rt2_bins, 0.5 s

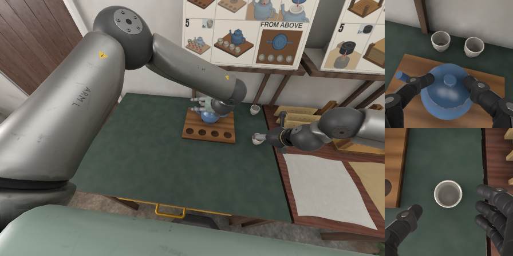R 523 -268 873, 57 5 -82, 9 -100 0, 70, tips 0 -45 145, 23 43 147, 0 43 146, -23 43 147. L 670 -19 911, 73 13 -67, 18 -98 0, 37, tips 0 28 145, 23 -99 132, 0 -27 147, -23 -99 132. Base. Camera 130 7 1383, 62 8 -78, 13 -99 0

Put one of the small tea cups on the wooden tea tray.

0 128 128 128 128 128 128 119 128 130 128 128 126 128 128 126 128 128 126 128 121 126 135 128 128 128 167 128 132 128 128 128 128 128 124 128 128 127 127 128 128 128
